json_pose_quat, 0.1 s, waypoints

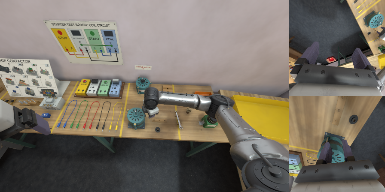R 456 -267 136, 0 0 -100, -98 21 0, 32. L 448 143 493, 0 0 -100, 0 -100 0, 94. Base. Camera 218 -44 764, 47 -35 -81, -60 -80 0
{"right": {"position": [0.456, -0.267, 0.136], "rotation": [0.001, 0.628, -0.778, 0.002], "gripper": 0.032}, "left": {"position": [0.448, 0.143, 0.493], "rotation": [0.000, 1.000, 0.000, 0.000], "gripper": 0.094}, "base": [0.000, 0.000, 0.000]}

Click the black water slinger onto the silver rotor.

{"right": {"position": [0.405, -0.274, 0.093], "rotation": [0.002, 0.645, -0.765, -0.001]}, "base": [0.000, 0.000, 0.001]}
